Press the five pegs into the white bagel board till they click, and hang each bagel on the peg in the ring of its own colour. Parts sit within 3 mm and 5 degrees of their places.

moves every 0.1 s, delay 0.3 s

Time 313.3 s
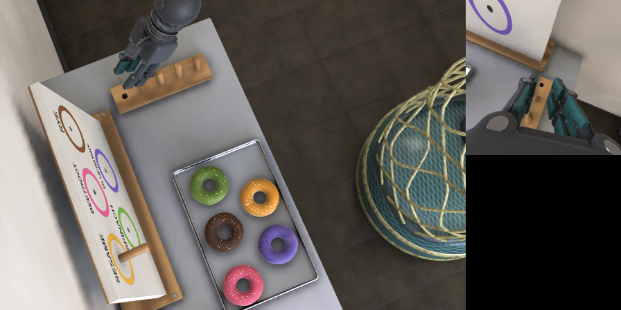C575 R448827379450582471449500586027e535693454

R501524499
R500526499
R501522500e494525510
R501515500e496519509
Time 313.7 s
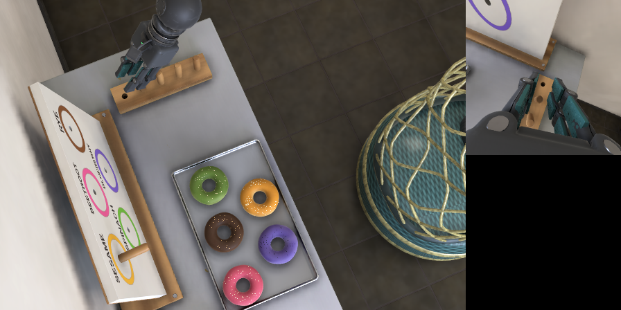C575 R448832379450582471449500586027e533696455

R501507500e498511505
hold
hold
R500499499500500500472
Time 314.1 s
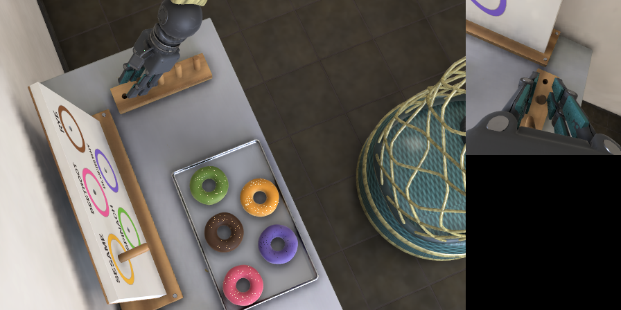C575 R448840379450582471449500586027e531706458

hold
hold
hold
hold
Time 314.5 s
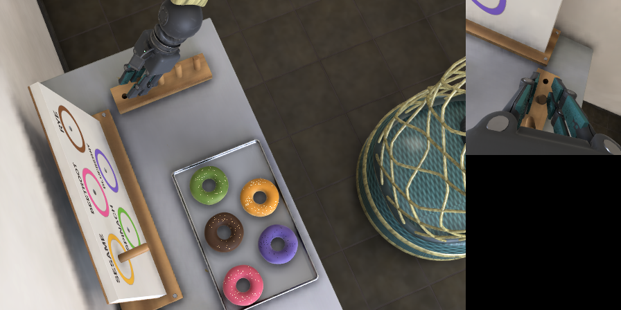C575 R448841379450582471449500586018e531707458

hold
R501489500
R501478500500499500500
R502468498503495503500
R504464495506491507500e510474501
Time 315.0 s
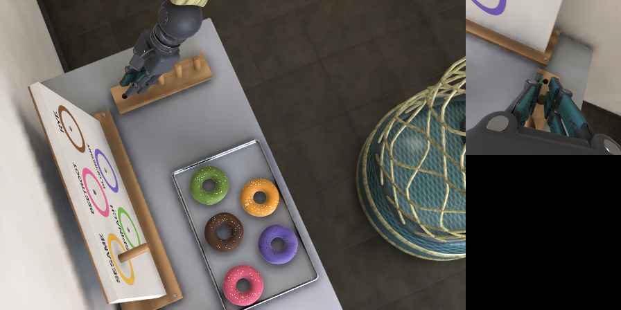C575 R448841379450582471449500586014e531707458

R506467493508488509500e510480506
R507472492508487510500
R511477489508486510500
R513479486509485510500
